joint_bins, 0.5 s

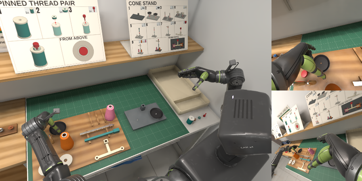R joints 32 51 23 138 90 -85 87, 357 -200 1183, 16 89 -42, 99 -17 0, 96, tips 15 -12 123, 21 106 124, 4 106 125, -13 107 122, -28 104 102. L joints 56 46 -34 55 74 -62 3, 641 404 880, 3 -38 -93, -100 -9 1, 72, tips 15 12 123, 15 -105 124, 6 -44 74, -10 -40 66, -21 -39 60. Torso joints 380. Base. Camera 43 415 1681, 53 -48 -70, -56 -81 14

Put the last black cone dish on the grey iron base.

128 128 128 128 128 128 128 255 128 128 128 128 128 128 128 128 128 128 128 128 128 128 128 127 126 129 123 129 131 123 189 128 128 128 128 128 128 128 128 128 128 128 128 128 128 128 128 128 128 128
